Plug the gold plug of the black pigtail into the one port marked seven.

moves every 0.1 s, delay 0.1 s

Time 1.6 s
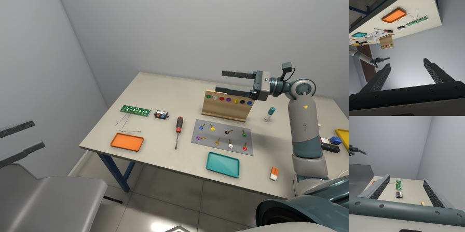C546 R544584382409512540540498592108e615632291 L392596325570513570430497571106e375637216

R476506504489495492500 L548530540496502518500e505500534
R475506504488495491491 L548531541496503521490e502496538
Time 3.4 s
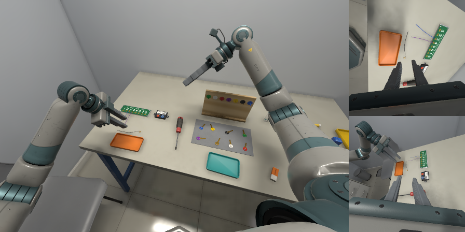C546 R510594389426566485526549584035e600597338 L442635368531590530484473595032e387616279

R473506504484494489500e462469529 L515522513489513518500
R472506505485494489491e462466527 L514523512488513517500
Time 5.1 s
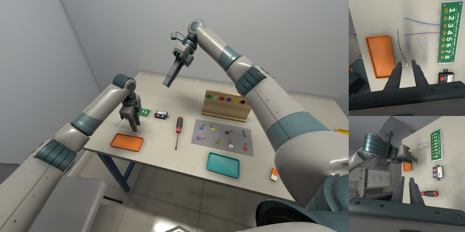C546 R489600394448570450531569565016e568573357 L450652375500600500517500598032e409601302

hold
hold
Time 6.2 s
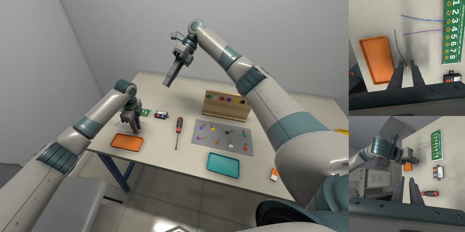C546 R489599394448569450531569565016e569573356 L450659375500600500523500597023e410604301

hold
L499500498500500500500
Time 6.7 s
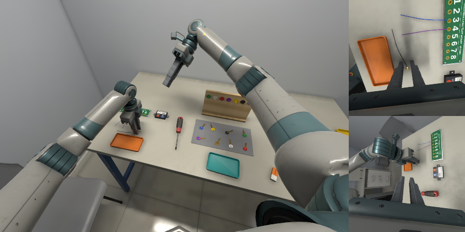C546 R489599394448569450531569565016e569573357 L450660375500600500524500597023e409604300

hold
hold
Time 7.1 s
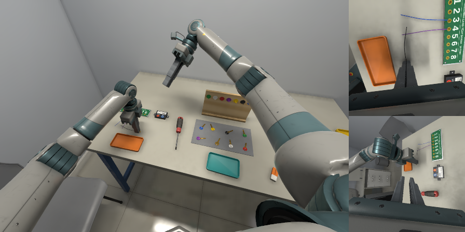C546 R489599394448570450531569565016e568573357 L450660375500600500524500597001e409604300

hold
R493499502 L499491499501501500500
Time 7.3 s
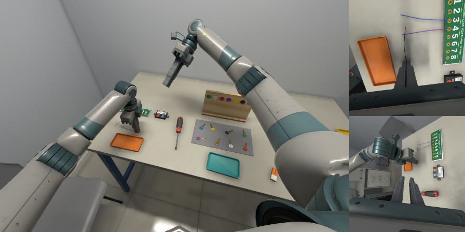C546 R489599394448570450531569565016e568573357 L450660375500600500524500597001e409604300

R486500506 L499481499503502499500
R478502508 L499468500508505496500
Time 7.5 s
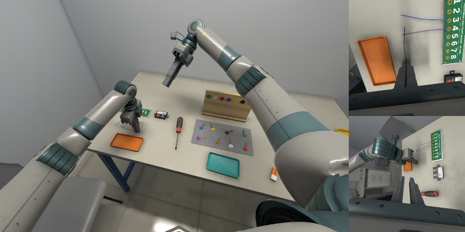C546 R488599394448569450531570565016e568573357 L450659375500600500524500597001e409604300

R473503508 L499461501513508494500
R472506505 L499461502517510493500
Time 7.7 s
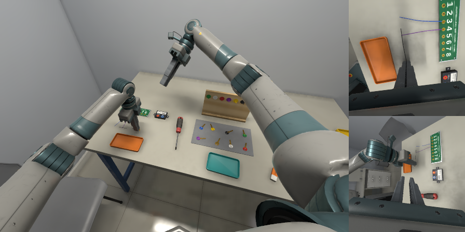C546 R484600396448569450531570565016e561571357 L449653375503600507528493596001e405604299

R474508502 L500463503519512493500e467503483
R478510499 L500468504520512493500
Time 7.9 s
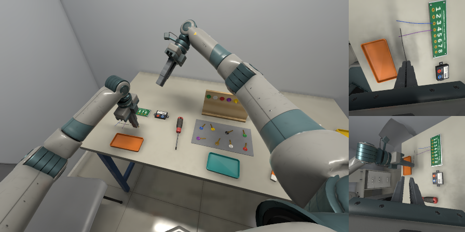C546 R480601397448569450531570565016e559570358 L450648376506599514532484594001e403604298

R480511496 L500471505521512493500
R480513494 L500474505521512494500
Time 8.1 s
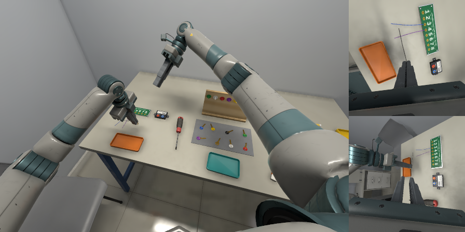C546 R477602397448569450531570565016e556570358 L450643377511596525537473589001e397605295

R480514491 L499476506521512495500
R480517489 L499477507522511496500
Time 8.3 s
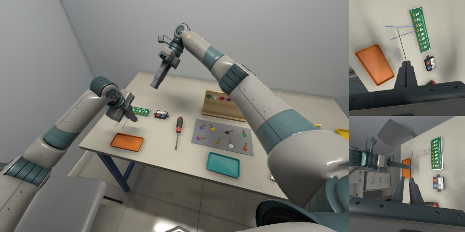C546 R474605396448569450531570565016e554571358 L450639378516592535542462582001e393606291

R480519487 L500479508522511496500
R479523484 L500479510523511496500
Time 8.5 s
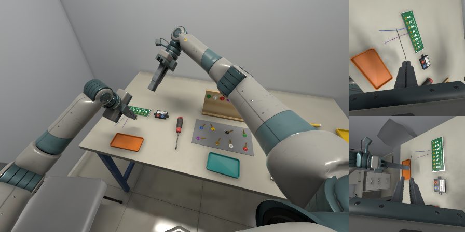C546 R471607395448570450531569565016e552573358 L450635379521587544546451574001e389608287

R477526481 L500479512522510497500
R474531477 L500481512520509498500
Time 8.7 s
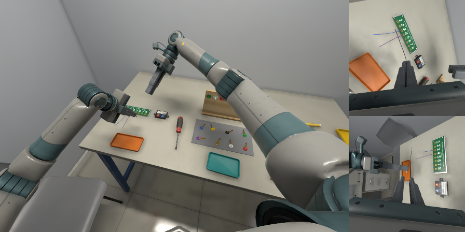C546 R466612392448570450531569565016e551577357 L450631382527579555550439562001e384611282

R473534474 L499483512517506499500
R476531476 L500488508511504499500
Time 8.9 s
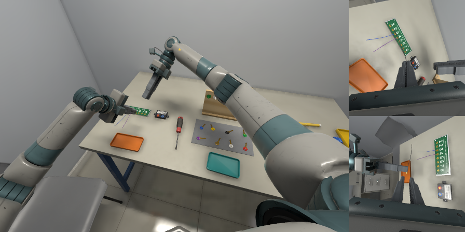C546 R463616389448570450531569565016e551579356 L450629383529574561551435555001e384612280

R480525480
R487515487
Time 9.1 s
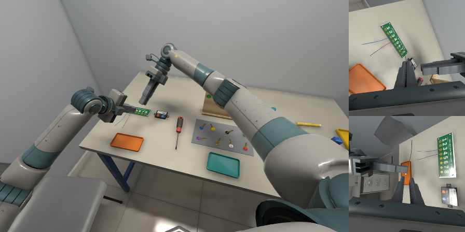C546 R459622386448570450531569565016e550583355 L449627385531570564552431550001e383613278

R494507492
R498502496
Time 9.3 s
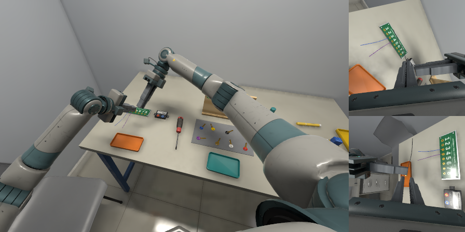C546 R457624384448570450531569565016e550586354 L450627385531570565552431550001e382613278

L500499499
hold
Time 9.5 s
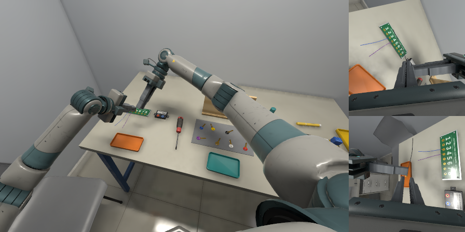C546 R457625383448570450531569565016e550586354 L449627385531569565552430549001e382613278

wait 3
R502499499 L501499500
L502499500
hold
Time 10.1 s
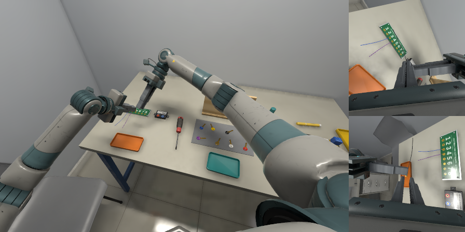C546 R457625383448570450531569565016e550586354 L449627385531569565552430550001e382613278

hold
hold
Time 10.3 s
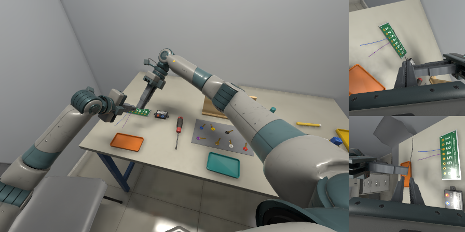C546 R457625383448570450531569565016e550586354 L450627385531569565552430549001e383613278

hold
R497502495
R494506491
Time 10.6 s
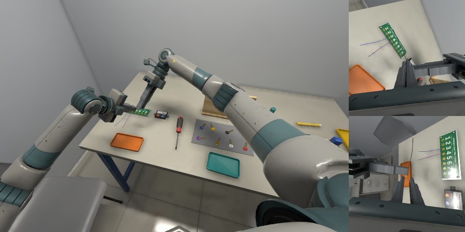C546 R457625383448570450531569565016e550586354 L450627385531569565552430550001e383613278

R492508489
R493507491
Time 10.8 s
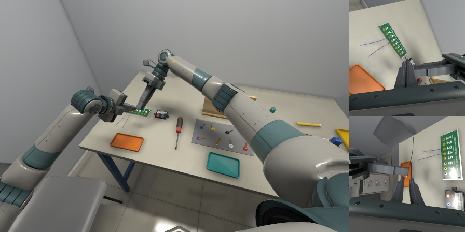C546 R456626382448570450531569565016e550587354 L450627385531569565552430549001e383613278

R495504494
hold
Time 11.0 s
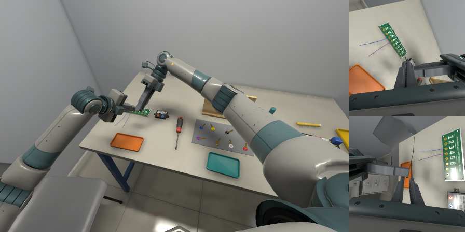C546 R455627381448570450531569565016e550588353 L450627385531569565552430549001e383613278

hold
R501499498500500500484
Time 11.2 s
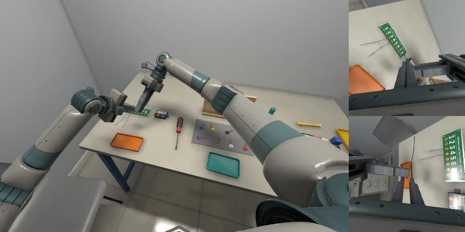C546 R454628381448570450531569565016e549589353 L450627385531569565552430549001e383613278

hold
hold
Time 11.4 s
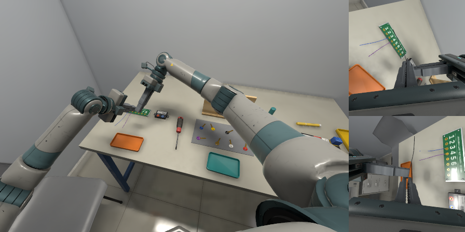C546 R454628381448570450531569565003e549589353 L450627385531570565552430550001e383613278

hold
R500499499
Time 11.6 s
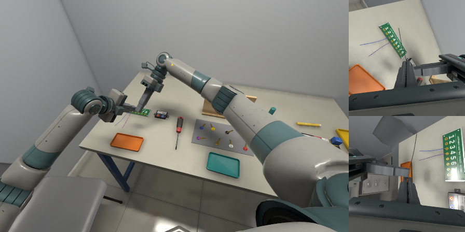C546 R454628381448570450531569565003e549589353 L450627385531569565552430549001e383613278

hold
L500499499
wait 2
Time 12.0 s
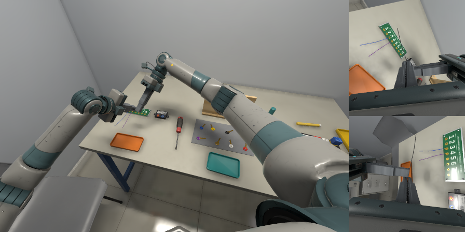C546 R454628381448569450531570565003e549589353 L450627385531569565552430550001e383613278

L500499499500500500519
hold
hold
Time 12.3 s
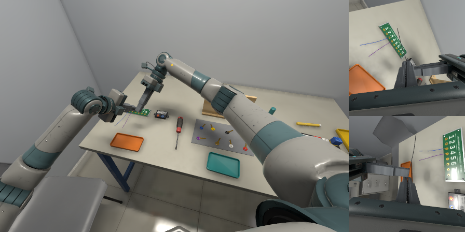C546 R454628381448569450531570565003e549589353 L450627385531569565552430550001e383613278

hold
L498495495
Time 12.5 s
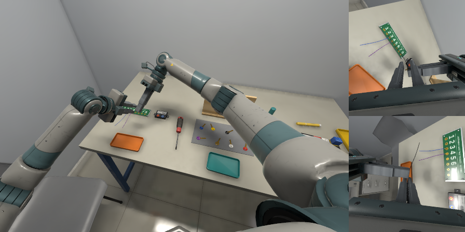C546 R454628381448570450531569565003e549589353 L450627385531570565552430550020e383613278

L495487487
R500499503501500499500 L490479480e484491493
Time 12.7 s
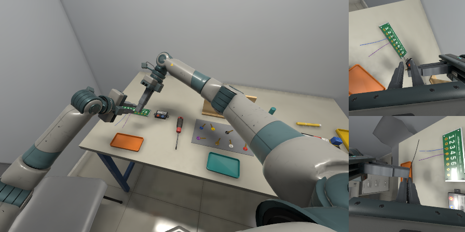C546 R454628381448570450531570565003e549589353 L449627385531570565552431550020e382613278

R500500513504500497500 L487475475
R499502524508500493500 L483473473
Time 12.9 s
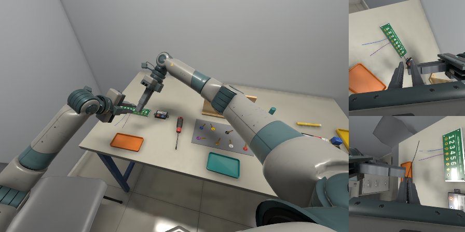C546 R454628381448570450531569565003e549589353 L449624382531569565552430550020e381612277

R498504533512499488500 L481471470
R498506536516499484500 L478471470
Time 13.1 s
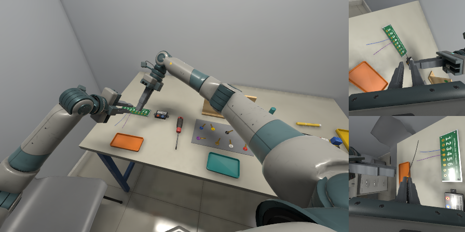C546 R454628384450572452533567567003e546586354 L446620378531569565552430549020e377610275

R499507534518499482500 L478473471
R500509530519499482500 L478477474
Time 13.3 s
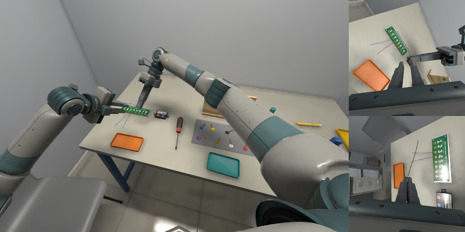C546 R454629390456579457537559572003e541581355 L443616374531569565552430550020e373609273

R500510525519499483500 L479480476
R500512521518499483500 L483485481
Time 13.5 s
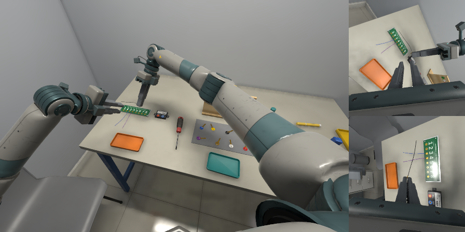C546 R454632396467589467543545578003e534574355 L438611369531569565552430550020e368606269

R500514518518499483500 L489490488
R500517517518499483500
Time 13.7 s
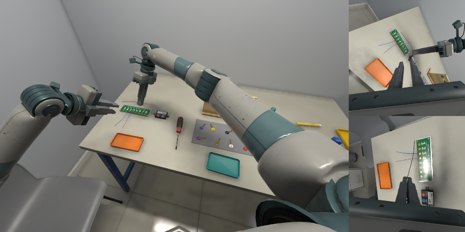C546 R453633399473593474545536582003e532573355 L436609366531569565552430549020e366605268

R501521515518499482500
R501525512516499484500
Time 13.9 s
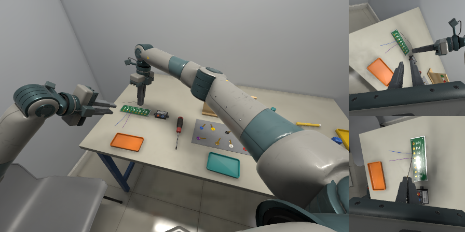C546 R453636402482597483548524585003e528571355 L434608365531569565552430549020e365605267

R501527508513499487500
R501523504509499491500
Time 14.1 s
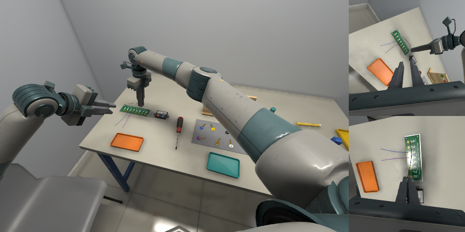C546 R453641405494600494549508587003e522571353 L434608365531569565552430550020e365604266

R501515502
R501506500
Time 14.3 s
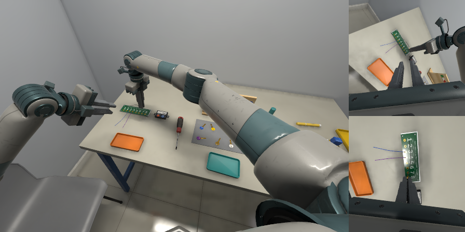C546 R453644405498600498549503587003e521572352 L434608365531569565552430550020e365604267

hold
hold
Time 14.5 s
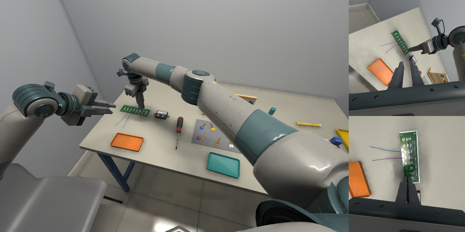C546 R453646406500600500548500587003e520573352 L434608365531569565552430550020e365604266

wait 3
R502499498 L502499499
hold
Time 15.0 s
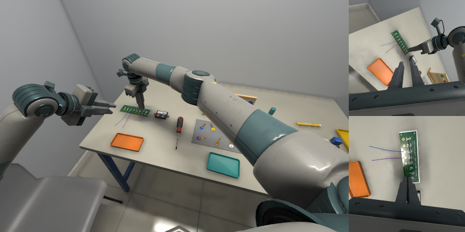C546 R453646406500600500548500587003e520573352 L434608365531569565552430550020e365604267

hold
hold
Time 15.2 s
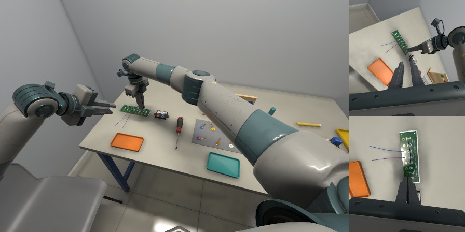C546 R453646406500600500548500587003e520573352 L434608365531569565552430550020e365605267

R502499499
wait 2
R501507498
R501515498
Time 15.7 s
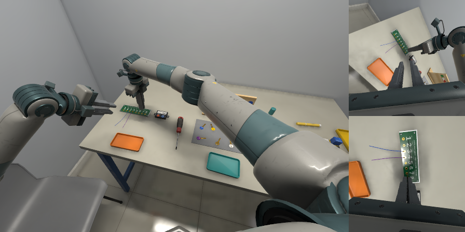C546 R453646406500600500548500587003e520573352 L434608365531570565552430550020e365605267

R501521498
R501521498501500500500
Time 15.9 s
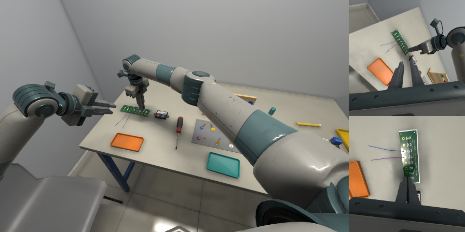C546 R453649406500600500549500587003e519575351 L434608365531569565552430550020e365605267

R501516499
R501511499
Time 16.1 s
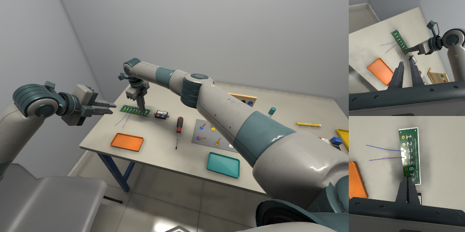C546 R453652406500600500549500587003e519576351 L434608365531570565552430550020e365605267

R501506499
R501503498
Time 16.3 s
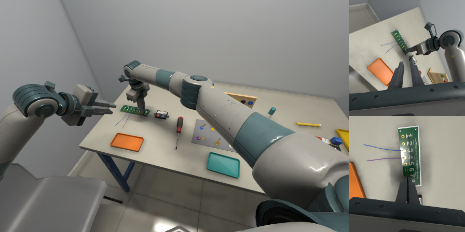C546 R453655406500600500549500587003e518577350 L434608365531570565552430550020e365605267

hold
hold
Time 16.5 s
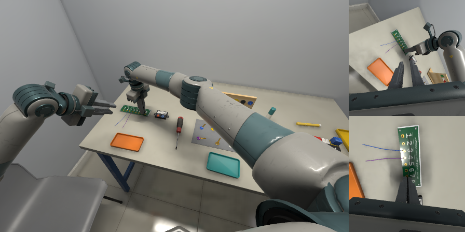C546 R453655406500600500549500587003e518577350 L434608365531569565552430550020e365605267

hold
hold
R501500498
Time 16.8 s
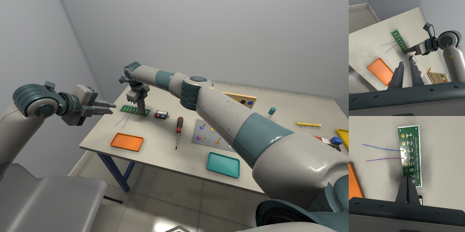C546 R453655405500600500549500587003e518577350 L434608365531569565552430550020e365605267

hold
R502501498
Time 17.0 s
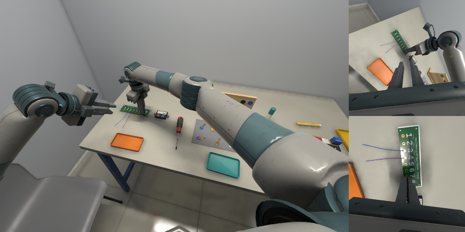C546 R453655405500600500548500587003e519577350 L434608365531569565552430550020e365605267

R502501498
R502502498
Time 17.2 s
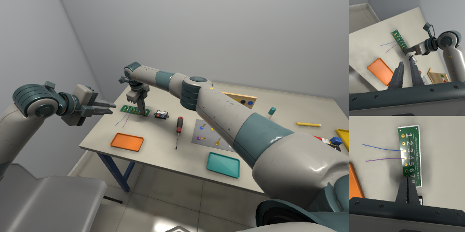C546 R453656405500600501549499587003e519577350 L434608365531569565552430550020e365605267

R502502498
R502502498
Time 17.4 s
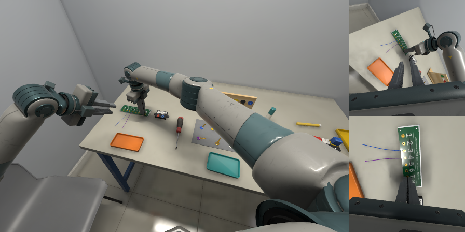C546 R453656405500600501549499587003e519578350 L434608365531569565552430550020e365605267

hold
R502501498499500500500
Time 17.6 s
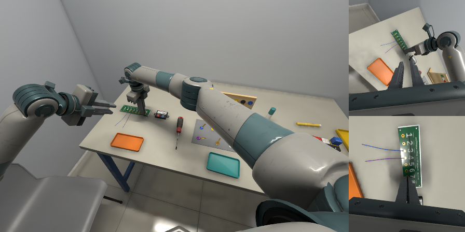C546 R453656406500600501549499587003e519578350 L434608365531569565552430550020e365605267

hold
hold
